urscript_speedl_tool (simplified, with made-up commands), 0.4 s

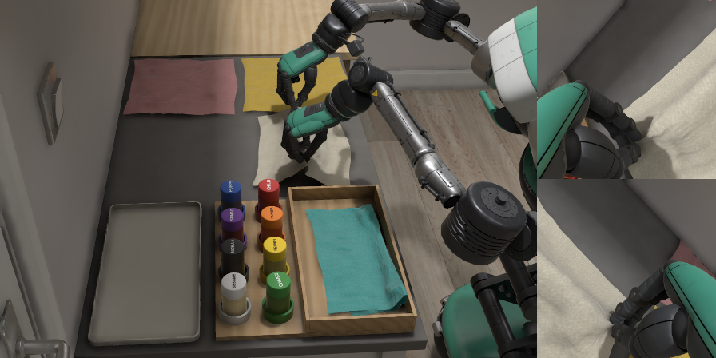R 66 801 1258, -5 100 -2, -97 -5 -24, 0, tips 16 40 124, 23 49 125, 7 48 125, -11 43 56, -22 42 51. L 77 799 1068, -4 100 1, 98 4 -19, 0, tips 16 -41 123, 23 -54 126, 7 -51 124, -10 -43 56, -22 -42 51. Base. Camera 863, 1 63 78, 100 -1 0

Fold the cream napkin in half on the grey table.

right: speedl(in_tool([-0.005, 0.023, -0.056, 0.00, 0.00, 0.00]), a=5)
right: rq_move(255)
right: set_thumb([0.000, 0.000, 0.000])
right: set_index([0.000, 0.000, 0.000])
right: set_middle([0.000, 0.000, 0.000])
right: set_ring([0.000, 0.000, 0.000])
right: set_little([0.000, 0.000, 0.000])
left: speedl(in_tool([-0.004, -0.021, -0.055, 0.00, 0.00, 0.00]), a=5)
left: rq_move(255)
left: set_thumb([0.000, 0.000, 0.000])
left: set_index([0.000, 0.000, 0.000])
left: set_middle([0.000, 0.000, 0.000])
left: set_ring([0.000, 0.000, 0.000])
left: set_little([0.000, 0.000, 0.000])
set_base([0.000, 0.000, 0.000])
